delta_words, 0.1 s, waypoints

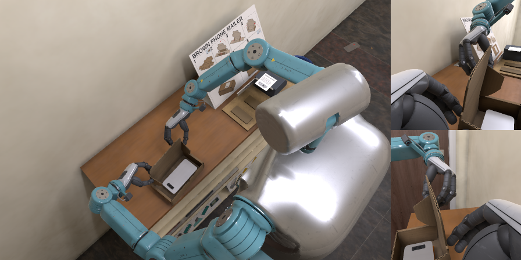R -131 1073 517, 11 74 -66, -97 -7 -24, 26, tips 14 25 124, 21 66 125, 4 67 125. L -235 1075 382, 66 74 10, 7 8 -99, 19, tips 15 -31 123, 20 -65 124, 4 -64 124. Base. Camera 1223, -5 88 47, 100 6 0

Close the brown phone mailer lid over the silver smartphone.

R left 3 down 1 near 5 cw 4 close 3t501502500i500501500m500499500 L right 2 away 1 ccw 1 close 2t501499500i501500501m500500501 B500500500
